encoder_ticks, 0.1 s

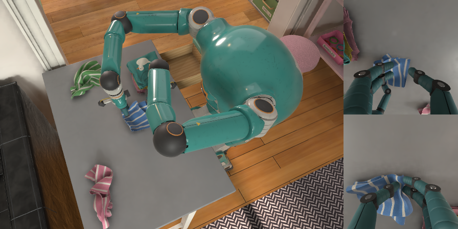R joints 110 53 -70 102 -88 93 -21, 491 -92 718, -12 -1 -99, 8 -100 1, 5, tips 0 -11 145, 12 13 147, -12 10 147. L joints 141 41 -88 121 98 -78 24, 378 -22 791, 11 1 -99, -9 100 0, 30, tips 0 24 145, 12 -23 147, -12 -23 147. Torso joints 276. Base. Camera 516 537 1740, -18 -46 -87, -94 33 2
3296,2653,1252,3205,1049,3105,1805,5,0,-11,145,12,13,147,-12,10,147,3652,2516,1043,3427,3166,1162,2319,30,0,24,145,12,-23,147,-12,-23,147,276,0,0,2048

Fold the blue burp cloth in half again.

3296,2647,1250,3201,1049,3105,1807,0,0,-7,145,12,8,147,-12,4,147,3652,2516,1043,3426,3166,1162,2318,30,0,25,145,12,-23,146,-12,-23,147,276,0,0,2048
